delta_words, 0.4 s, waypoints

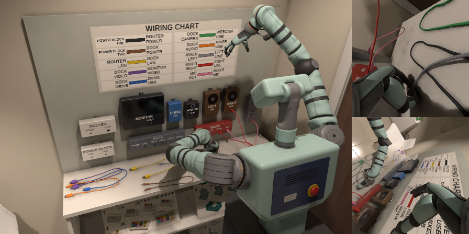R 292 316 1214, 12 85 52, -98 19 -7, 81, tips 13 -10 103, 18 89 104, 3 90 105. L 217 922 1251, -13 93 35, -94 0 -35, 0, tips 15 -30 90, 16 -46 91, 6 -38 53. Base. Camera 921, 0 48 88, 100 -1 0

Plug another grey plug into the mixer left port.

R away 1 tipaway 0t500500500i500500500 L up 7 away 1 tipaway 0t503484491i504515488m500500500 B500499500
